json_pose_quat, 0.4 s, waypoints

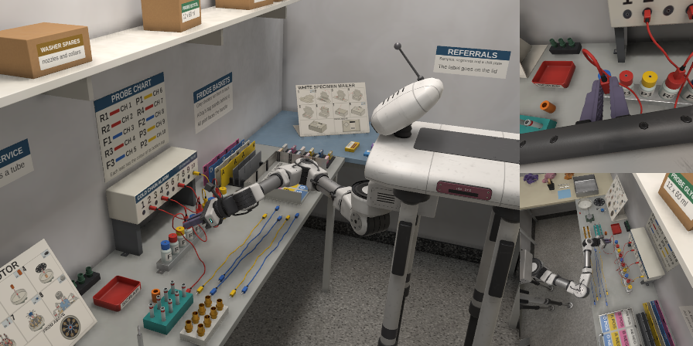R 818 182 1027, 85 22 -48, 27 -96 3, 11. Base. Camera 18 1495 1934, 34 -84 -43, -93 -38 0
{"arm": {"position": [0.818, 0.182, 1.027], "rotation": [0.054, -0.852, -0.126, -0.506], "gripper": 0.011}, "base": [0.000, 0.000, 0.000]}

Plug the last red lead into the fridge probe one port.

{"arm": {"position": [0.872, 0.192, 1.021], "rotation": [0.060, -0.839, -0.092, -0.534], "gripper": 0.000}}
